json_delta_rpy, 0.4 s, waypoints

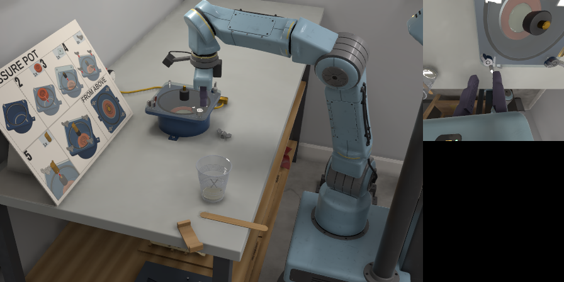R 457 90 130, -1 -2 -100, 25 -97 2, 27. Camera 132 1173 732, 22 -81 -55, -96 -29 3

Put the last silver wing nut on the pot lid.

{"arm": {"position": {"x": -14.0, "y": -2.9, "z": -3.6}, "rotation": {"roll": -0.8, "pitch": 3.5, "yaw": 33.9}, "grip": 0.43}}
